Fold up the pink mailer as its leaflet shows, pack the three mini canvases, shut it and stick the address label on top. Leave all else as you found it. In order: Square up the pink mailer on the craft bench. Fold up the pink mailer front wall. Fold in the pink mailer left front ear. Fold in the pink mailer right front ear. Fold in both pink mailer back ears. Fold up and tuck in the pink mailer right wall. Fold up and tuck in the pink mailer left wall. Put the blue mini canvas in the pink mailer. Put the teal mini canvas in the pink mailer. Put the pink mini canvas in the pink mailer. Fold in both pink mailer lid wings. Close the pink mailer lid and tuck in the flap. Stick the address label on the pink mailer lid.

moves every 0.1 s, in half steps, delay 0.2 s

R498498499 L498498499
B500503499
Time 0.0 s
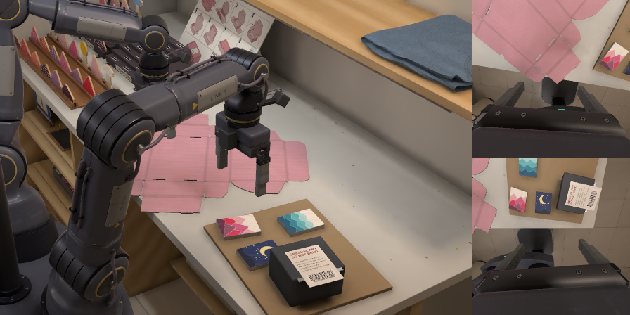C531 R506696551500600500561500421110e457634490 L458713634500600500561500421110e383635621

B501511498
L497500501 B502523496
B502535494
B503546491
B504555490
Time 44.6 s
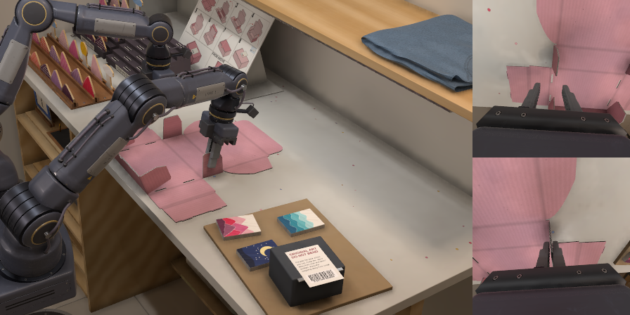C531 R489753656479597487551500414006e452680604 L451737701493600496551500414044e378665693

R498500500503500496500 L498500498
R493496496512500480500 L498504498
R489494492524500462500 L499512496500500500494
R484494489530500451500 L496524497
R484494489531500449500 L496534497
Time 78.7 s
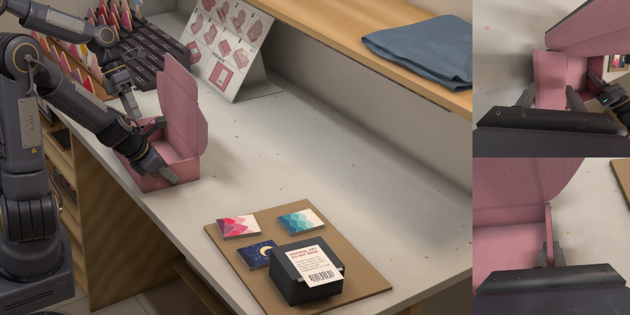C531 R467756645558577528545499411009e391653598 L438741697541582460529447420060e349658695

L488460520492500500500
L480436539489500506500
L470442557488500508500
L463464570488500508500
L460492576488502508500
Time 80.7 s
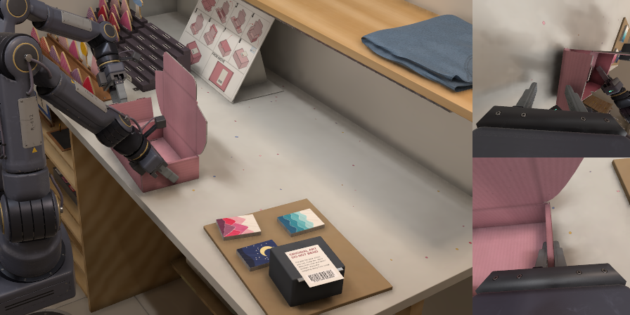C531 R466756646557576530546500411009e390653598 L426750719530576442535435433057e357666708

L522482451499500496500
L521484455500500492500
L521486457500500490500
L519488459502500488500
L519492459507500487500
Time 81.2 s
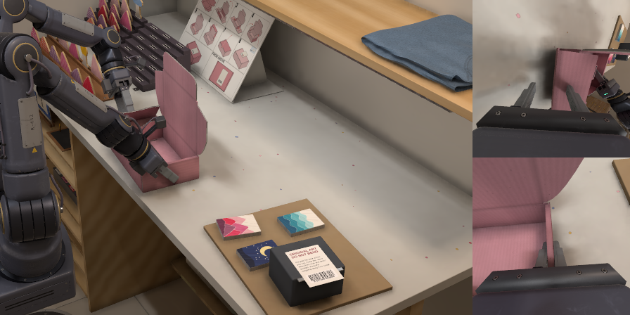C531 R466756646558576530546500411009e390653599 L432748708533574442533433433062e357664705

L519492459513500488500
L518492461518500491496
L517492465523498497500
L517494469525496497500
L510496480
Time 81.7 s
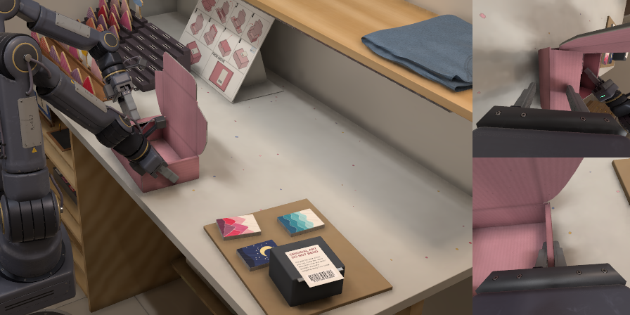C531 R467756646558576530546500411009e390653599 L437746698540576449526437427062e352660699

L502500492506498499500
hold
hold
L500498498
hold
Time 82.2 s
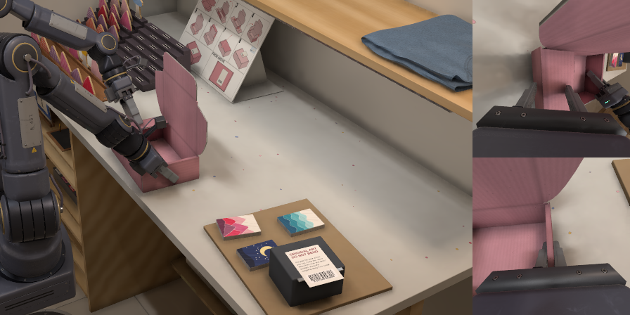C531 R467756646558576530546500411009e389653599 L439745694542580458527444422058e351658696

hold
hold
hold
hold
L498502500
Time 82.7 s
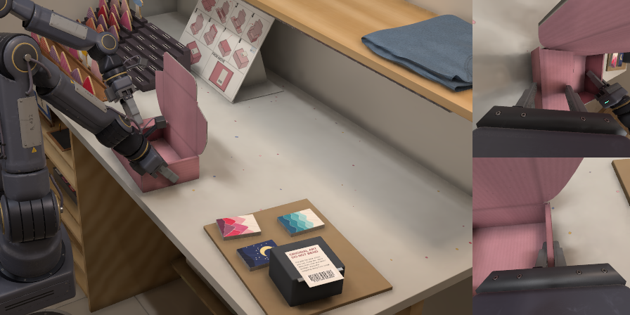C531 R467756646558576530546500411009e389653599 L439745694542580457527444422058e351658697

hold
L498502498
hold
hold
hold
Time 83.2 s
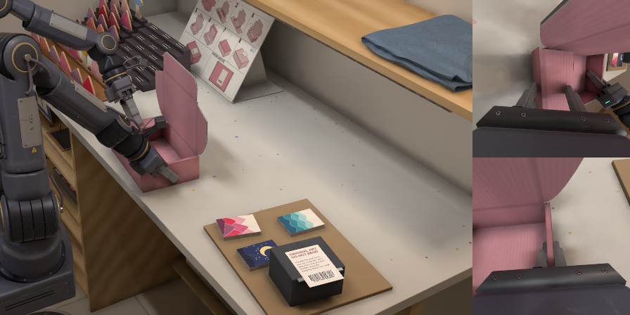C531 R467756646558576530546500411009e389653599 L439745694542580457527444422058e351658697

hold
hold
L515504499521496498500
L527510499542490494500
L525512497552486494500
L515512497552484496500
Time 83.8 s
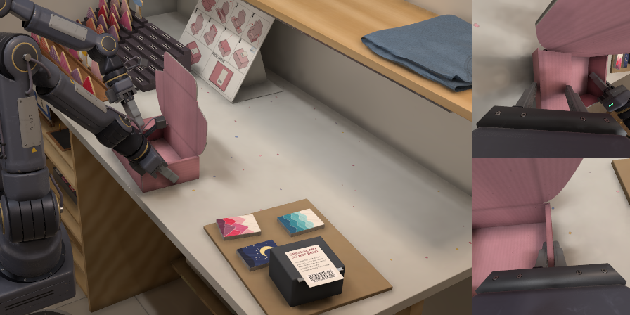C531 R467756646558576529545500411009e389653599 L441746694543583466528451417058e351658696

L506514499552482496500
L500516502550480496497
L493522513545480491500
L489528522540482486494
L487536524529488486500
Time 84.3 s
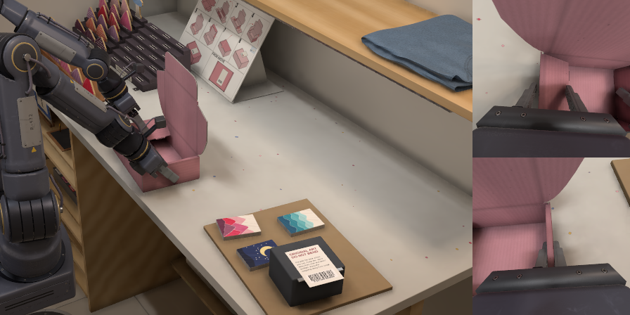C531 R467756646558576529545500411009e389654600 L443749694550586512541489409058e351653683

L487530516519494488460
L490522510507498493460
L494508507502500498462
L491506513
hold
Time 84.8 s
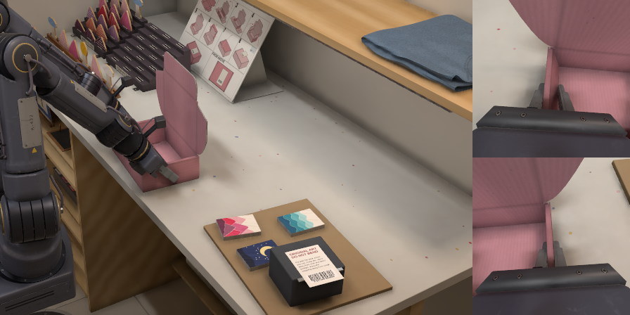C531 R467756647558576530546500411009e389654600 L442755697558576528545498411020e360652661

hold
L498504502502498502500
L498502502
L498500502
hold
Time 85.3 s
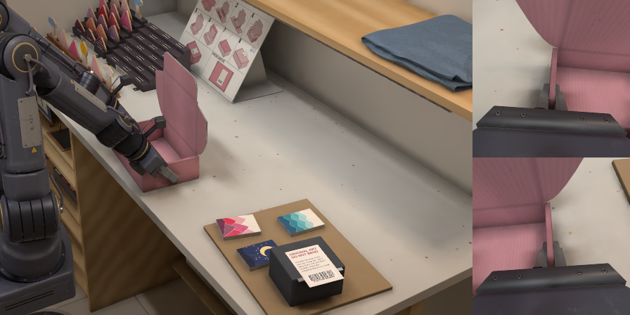C531 R467756647558576530546500411009e389654599 L441755698558576530546500411009e360652660

hold
hold
L498506502
L500512502
L500518502
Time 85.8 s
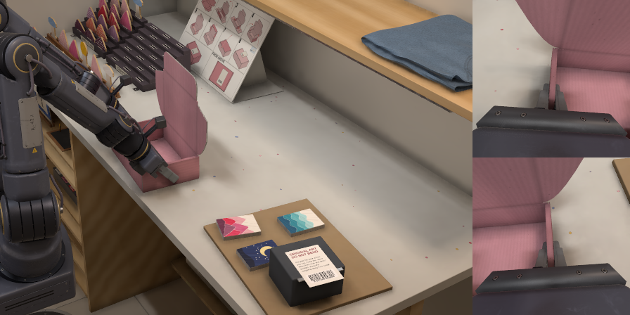C531 R466756647557576530546500411009e390653599 L441755698557576529546500411009e360652660

L498524502
L498530502
L498536502
L498536502
L498532502
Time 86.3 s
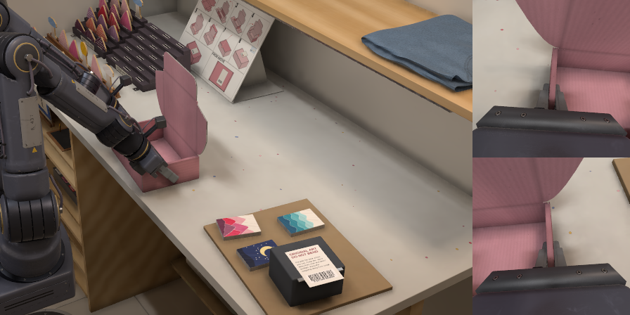C531 R466756646557576529546500411009e391653599 L441755698558576530545500411009e361652659

L498524502
L498514502
L498512502
hold
hold
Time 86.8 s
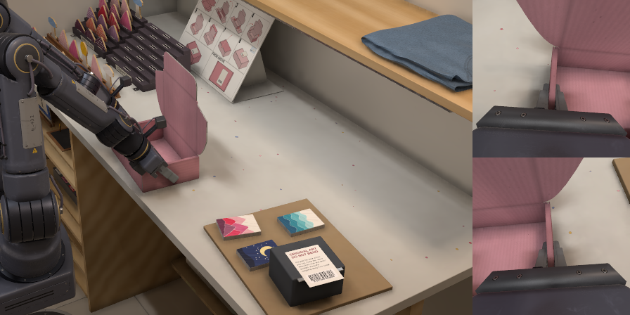C531 R466756646557577529546500411009e391653598 L441756698558576530546500411009e361652659

R501502496 L500508502
R501500496500500500525 L500506502500498502525
R501498496
hold
hold
L498500500
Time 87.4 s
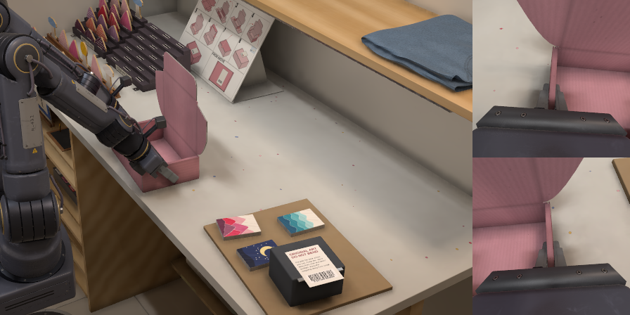C531 R467756646557577529545500411012e390653598 L441756698557577530546500411017e361652659

hold
R498498500498500502500
R496482499494500507500 L496484497496500507500
R495466497493500515500e567480412 L495466497493500515500
R493454496492500519500 L492450498492500517500
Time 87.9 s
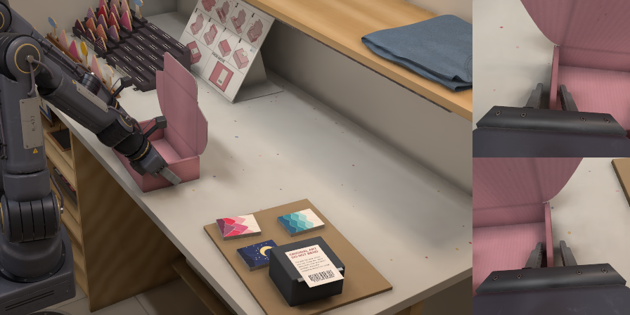C531 R467756646557577528546499411034e394652594 L441756698556577530546500411034e359652664

R491452494490500518500 L491450496492500519500
R487442483487500522500 L480440496489500522500
R478426469487500526500 L465426499485500525500
R466426436489502522500 L431428506486500520500
R461434402493506515530 L396440518490500510500
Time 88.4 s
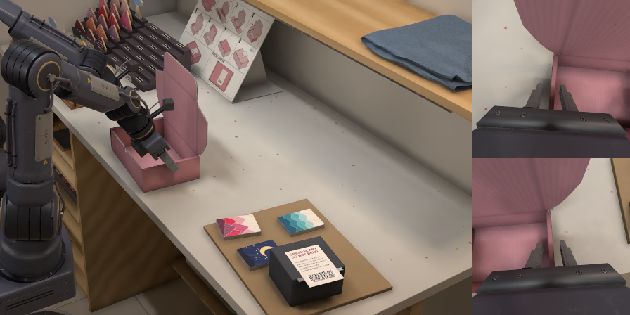C531 R465745645544587522545499411034e405650576 L439745698543587524547501411034e347652679

R481440382495510513500 L378456536493500503500
R514442380493514515540 L379470555491500502500
R549442390492518519540 L389488575487500503500
R572444398490520518540 L396498591487498503500e416536511
R581446404490520518540 L403504597487498503500
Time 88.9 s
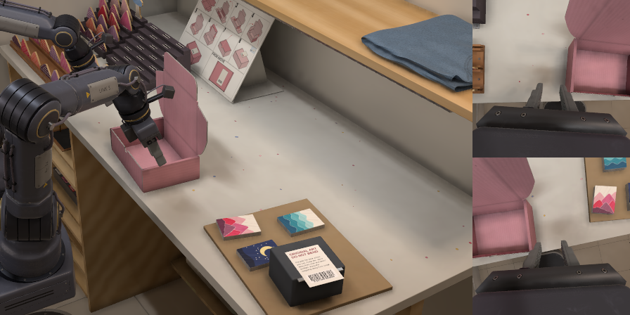C531 R462726618529595513539501408054e410658541 L411730707535593514546496411034e313659687

R582446407491518516534 L407506597487498503500
R559460432494512511500 L433506570
R524484470 L472504529498500502500
R506498493498502500500
L500500500
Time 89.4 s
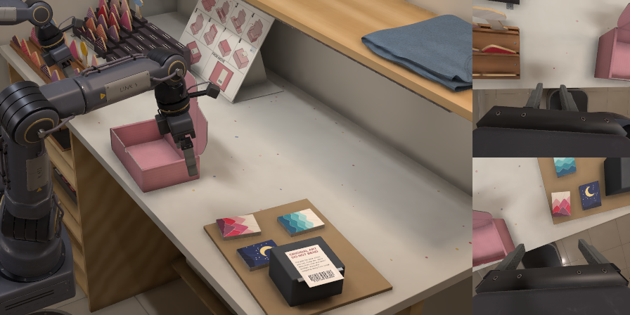C531 R479713598516599505527500404110e409656545 L391731727534594504547487412034e303664687

R500500500
hold
hold
R500502500 L500498500
hold
hold
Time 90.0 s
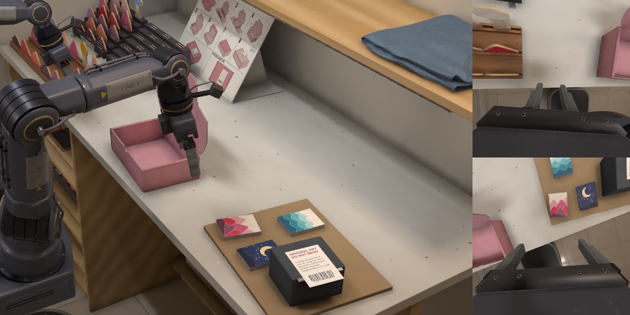C531 R479713598517598504526500403110e409656545 L391731728533594504547488412034e304663687

hold
R500498500
R502498498500502500500
R505496497500506500500
R507496495500510498500
R511494494498514498500
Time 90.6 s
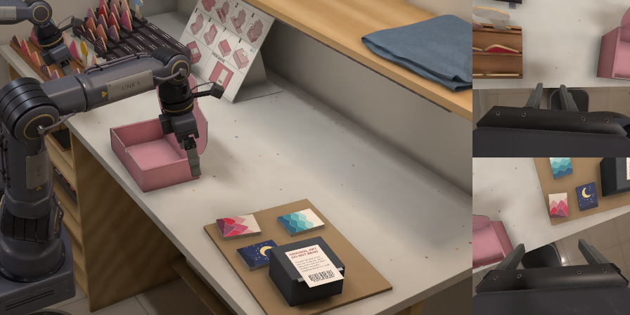C531 R480713598517599504524500403110e409656546 L391731728533594504547488412034e304663687

R516492491498518498500
R520490492498524498500
R522492490497528495500
R527494489497530495500
R531498488499532496500e511496525
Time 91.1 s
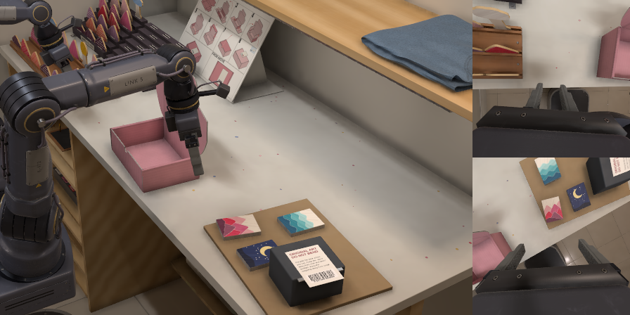C531 R484712596519598500509498400110e409655550 L391731728533594504547488412034e304663687

R533500488499534496500e518498524
R538506485498538498500e525500528
R539510488498538498500e529500530
R540516486500538498500e531502527
R542520482500540498500e536506524
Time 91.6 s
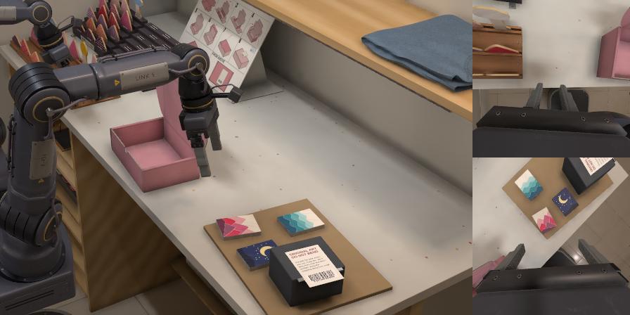C531 R493712593520597491475496403110e414653559 L391731728533594504547488412034e304663687

R543526478502540500500e541510519
R544530476502540500500e544514513
R542534474504540501500e547516508
R539538471506538501500e546518503
R537538469505536503500e544520497
